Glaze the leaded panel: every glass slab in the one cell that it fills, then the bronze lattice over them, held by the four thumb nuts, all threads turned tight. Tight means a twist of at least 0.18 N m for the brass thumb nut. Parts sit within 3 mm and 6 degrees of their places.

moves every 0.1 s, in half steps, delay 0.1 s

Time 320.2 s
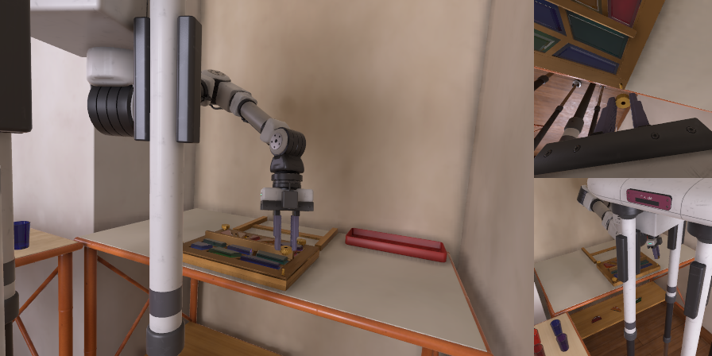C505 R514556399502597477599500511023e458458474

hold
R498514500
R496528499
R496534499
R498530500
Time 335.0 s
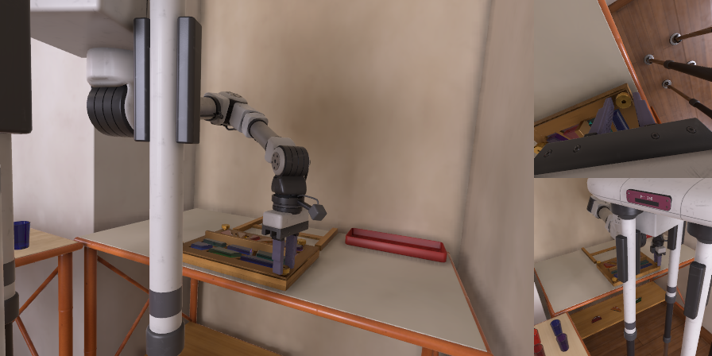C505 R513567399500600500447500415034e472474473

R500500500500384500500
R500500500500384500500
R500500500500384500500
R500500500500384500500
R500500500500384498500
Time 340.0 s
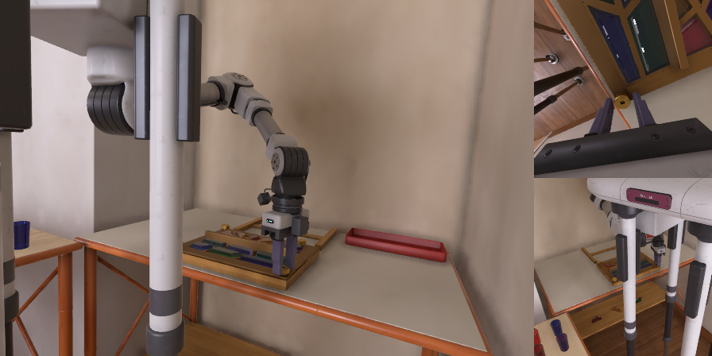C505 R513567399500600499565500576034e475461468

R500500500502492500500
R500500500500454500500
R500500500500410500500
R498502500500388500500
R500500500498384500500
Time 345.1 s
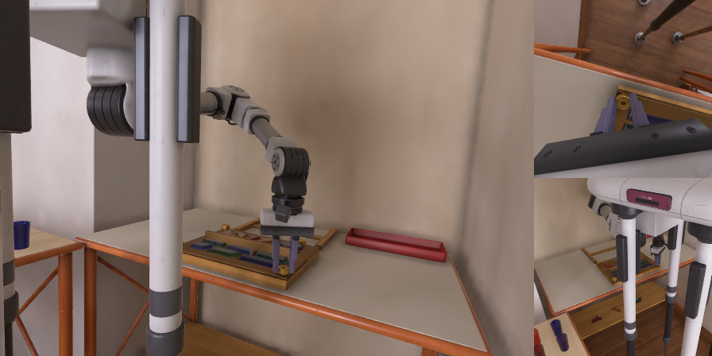C505 R513567398500600499400500506023e473469471

R501502504502616499500
R501502504502616499500
R501502504502616499500
R501502504502616499500
R503502503502618499500
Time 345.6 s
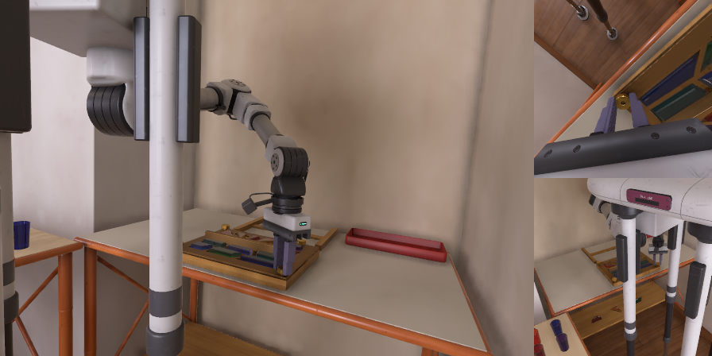C505 R513567399500600499456501590023e474465469

R503502503502618499500
R503502503502616499500
R503502503502608499500
R502502500502570499500
hold
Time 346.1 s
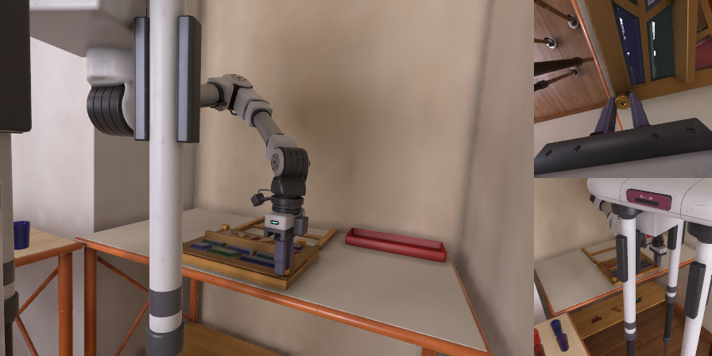C505 R513567399500600499555501583023e475462468

hold
hold
R502502500502500500511
hold
hold
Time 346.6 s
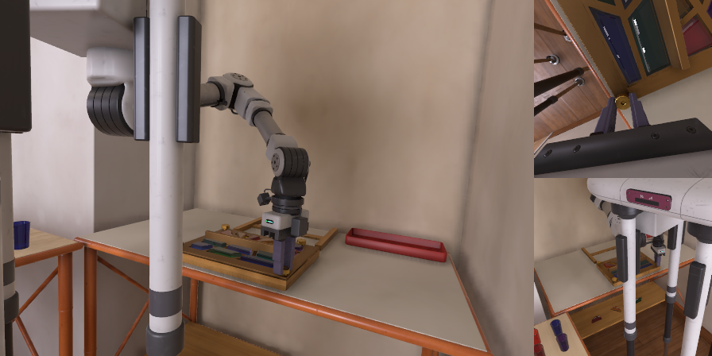C505 R513567399499600500565501576023e476461467

R502502500500498498500
hold
hold
R500498500500476500500
R500500500500436500500
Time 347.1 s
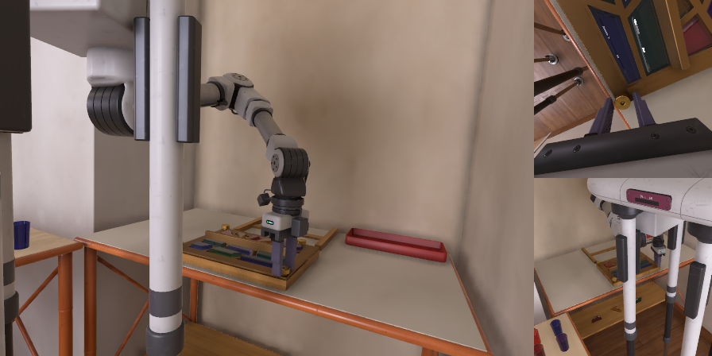C505 R513568399500600500563500577034e476462467

R500500500500404500500
R500500500498394500500
R500500500498392500500
R500500500500392500500
R500500500500392500500e500506500
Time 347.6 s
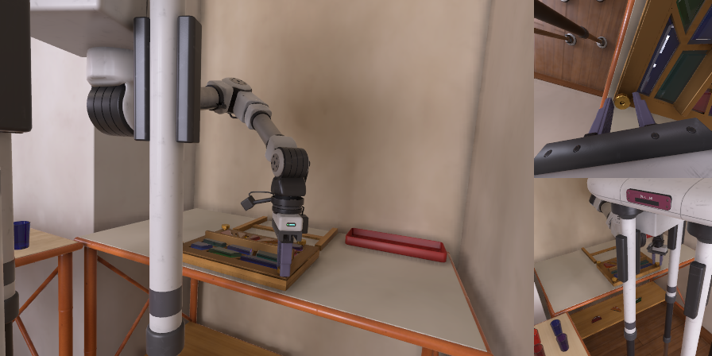C505 R513567399500600500481500598034e475464469

R500500500500392500500
R500500500500392500500
R500500500498392500500
R500500500500392498500
R500500500500392500500
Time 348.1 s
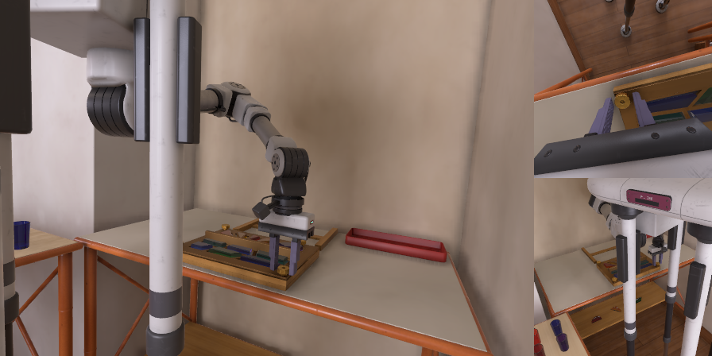C505 R513567399500600500408500539034e474467470

R500500498498392500500
R500500500498392500500
R500500500500392500500
R500502500500392500500
R500500500500394500500
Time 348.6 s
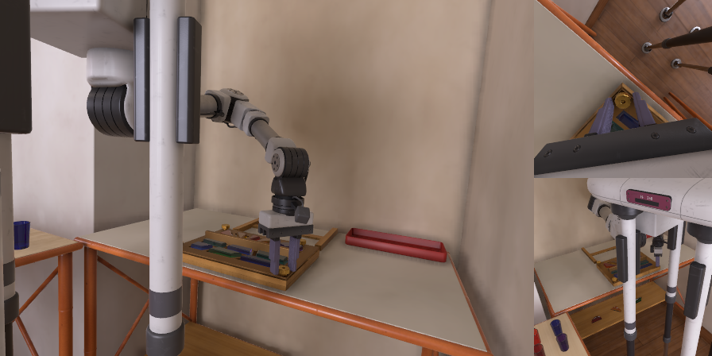C505 R513567399500600500417500445034e473472472

R500500500500394500500
R500500500500392500500
R500500500500392498500
R500500500500392498500
R500500500500392500500
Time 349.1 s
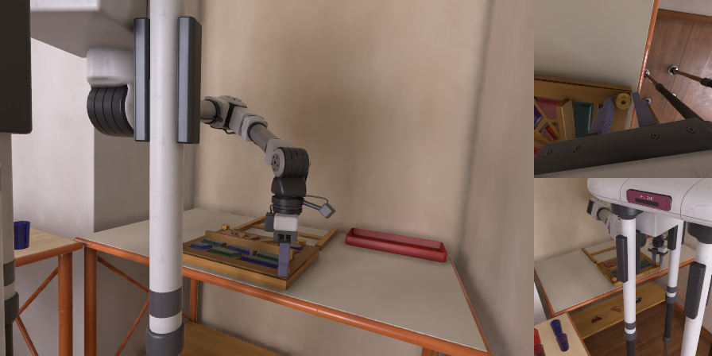C505 R513567399500600500499500400034e471476473

R500500500498392500500
R500500500498392500500
R500500500500416500466
R500502500500458500500
hold
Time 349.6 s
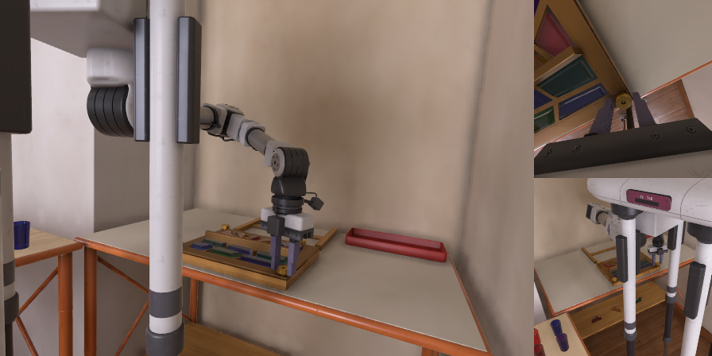C505 R513567399500600500575500434034e469482475

R500500500
R500498500500500500500
hold
hold
hold
R500500502502524500500
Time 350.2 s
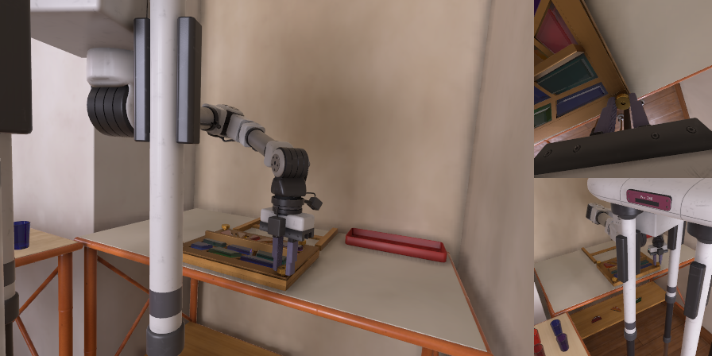C505 R513568399500600499576499436023e469483475

R500500502502564500500
R498500501502594500500
R498500501502606500500
R498500501502608500500
R498500501502608500500
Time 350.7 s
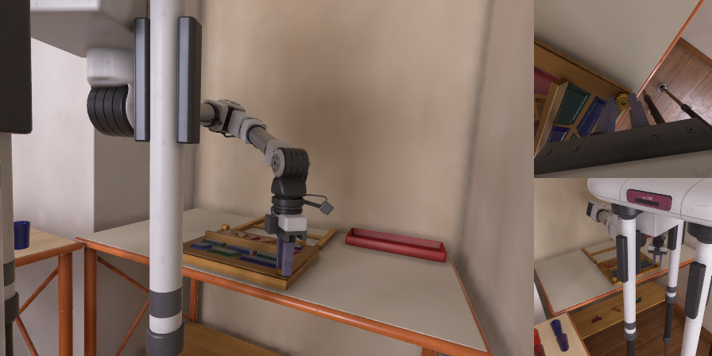C505 R513568399500600499518499402023e470479474

R498500501502608500500
R498500501502608500500
R499500504504608501500
R499500504504608499500
R499500504502608499500
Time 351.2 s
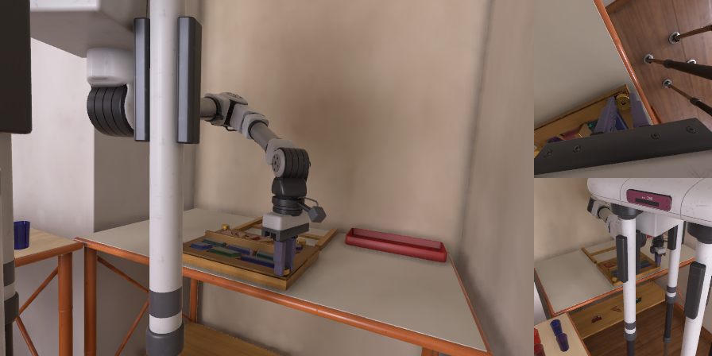C505 R513568399500600499429499430023e472474472

R499500504502608500500
R499500504502608500500
R499500504502608499500e506474491
R499500504502608499500
R499500504502608499500
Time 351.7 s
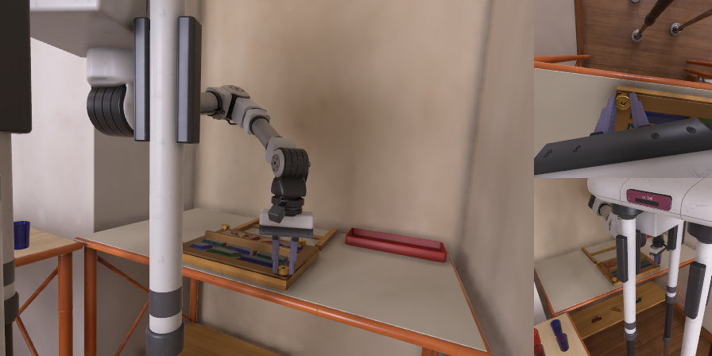C505 R513568399500600499402500519023e473469471

R501500504502608499500
R501500504502608499500
R501500504502606499500
R501500502502608499500
R501500502502588500500
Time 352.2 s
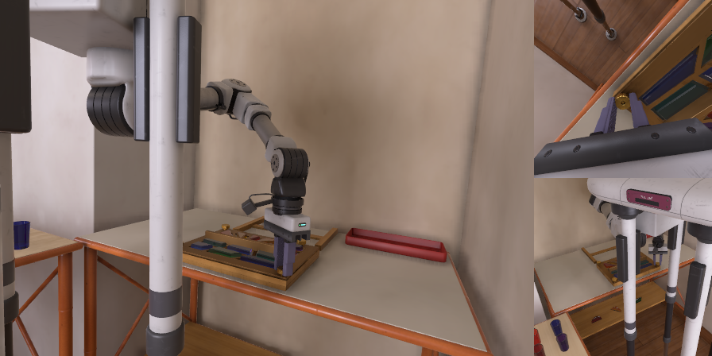C505 R513568399500600499459501591024e474465469

R500500502502546500500
hold
hold
R498500501500502500510
R498500501500502500509
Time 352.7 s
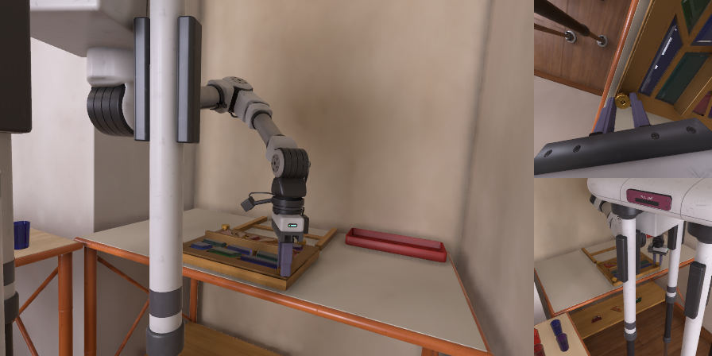C505 R513568399500600500488500599025e475464468

hold
hold
hold
hold
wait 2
R500478500
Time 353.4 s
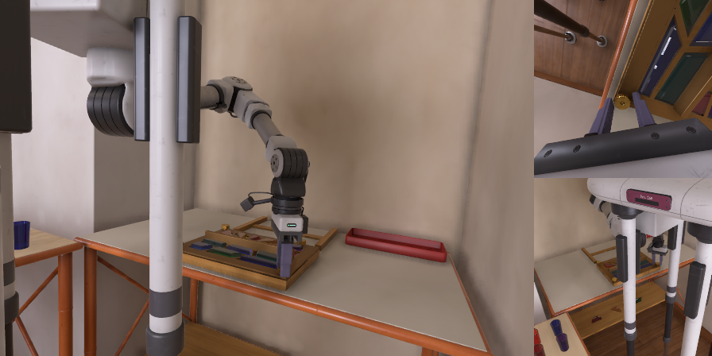C505 R513568399500600500488500599034e475464469

R500454500
R498434500e469482511
R494424499500500500540e463496516
R488420499500500502540e460506521
R484418500500500502540e461496516
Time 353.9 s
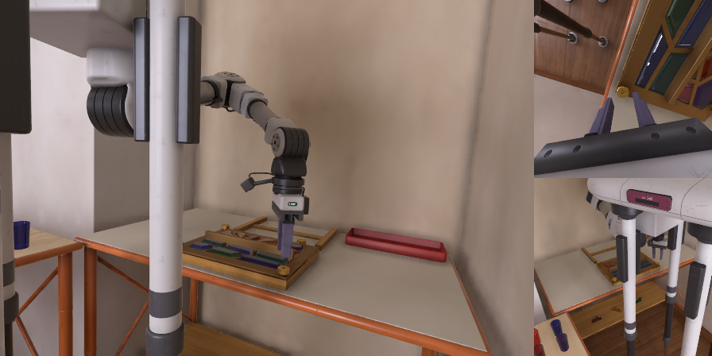C505 R513555399501600500488500599034e469460470

R482418500500500500540e462492512
R480420497500500500540e468502513
R480430497500500500540e473502510
R484446498500500500540e481492502
R492470500500500500535e490492498
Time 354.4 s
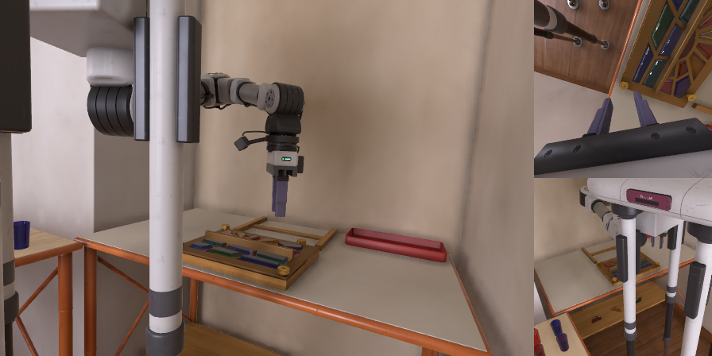C505 R508534399501600500489500599045e459459474

hold
R500500500
hold
hold
hold
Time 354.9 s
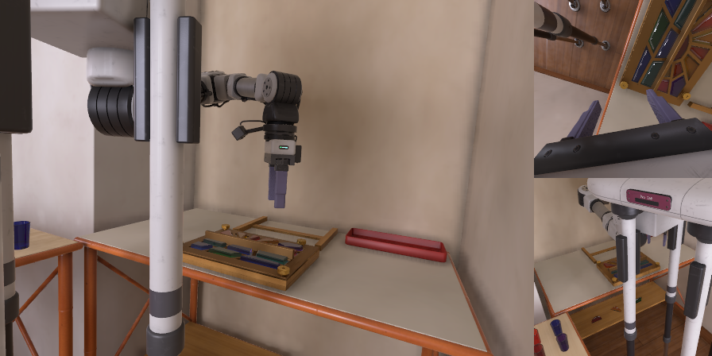C505 R507530399501600500489500599080e458458474

hold
hold
hold
hold
hold
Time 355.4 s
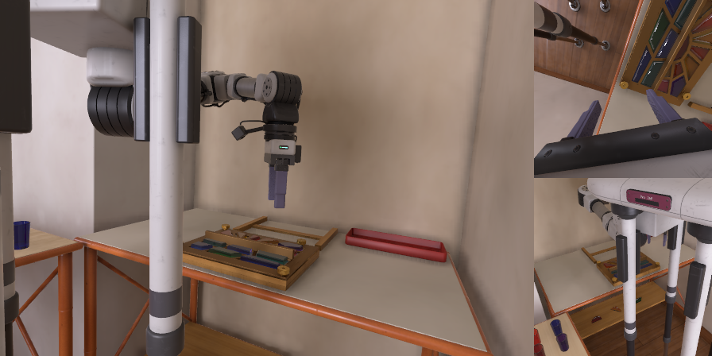C505 R507530399501600500489500599080e458458474

hold
hold
hold
hold
hold
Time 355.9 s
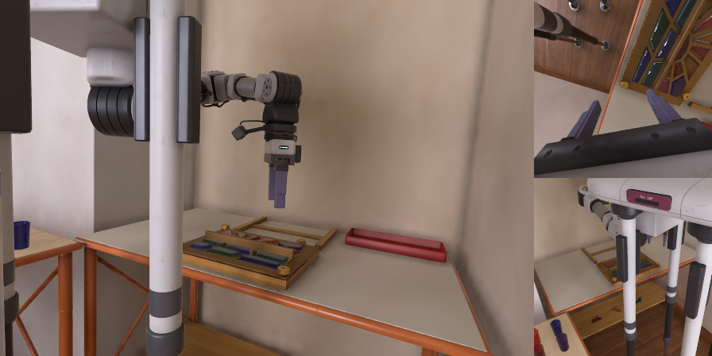C505 R507530399501600500489500599080e458458474

done
